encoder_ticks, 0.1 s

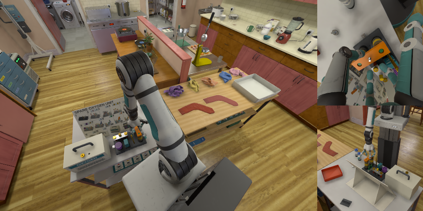R joints 2 38 123 0 19 -76, 475 -10 177, -1 0 -100, 26 97 0, 52, tips 0 -34 147, 111 -36 131, 20 27 147, -20 27 147, -112 -37 129. Torso joints 896. Base. Camera 3 139 1018, 50 -40 -77, -62 -79 0
2066,2477,3451,2048,2266,1179,52,0,-34,147,111,-36,131,20,27,147,-20,27,147,-112,-37,129,896,0,0,2048

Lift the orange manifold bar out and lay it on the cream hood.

2065,2507,3444,2047,2243,1177,41,0,-30,147,113,-37,129,16,24,147,-16,23,147,-113,-37,129,896,0,0,2048
